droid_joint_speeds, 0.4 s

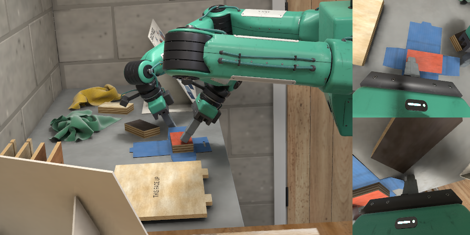R joints 93 26 -107 83 -74 100 -134, 579 -175 16, -38 -24 -89, 19 -97 18, 0. L joints 100 11 -110 117 59 -87 121, 520 -7 41, 57 11 -81, 19 -98 -1, 0. Torso joints 520. Base. Camera 322 1517 582, 14 -94 -30, -99 -12 -6

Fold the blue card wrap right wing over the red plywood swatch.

[0.03, -0.04, 0.03, 0.02, 0.04, 0.04, 0.06, 1.00, 0.00, 0.00, 0.00, 0.00, 0.00, 0.00, 0.00, 1.00, 0.000, 0.000, 0.000, 0.000]
